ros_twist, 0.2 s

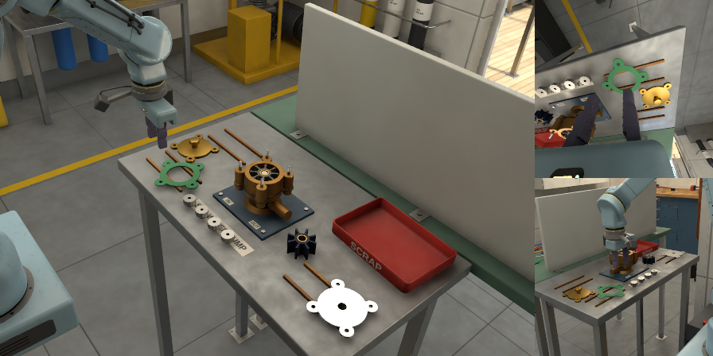R 445 36 129, -1 0 -100, 6 100 0, 36. Base. Camera 31 -811 717, 52 61 -60, 78 -63 4

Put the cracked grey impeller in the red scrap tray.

twist: {linear: {x: 0.063, y: -0.101, z: 0.047}, angular: {x: 0.07, y: 0.27, z: -1.27}}
gripper: {position: 0.036}
cmd_vel: {linear: {x: 0.000, y: 0.000}, angular: {z: 0.00}}
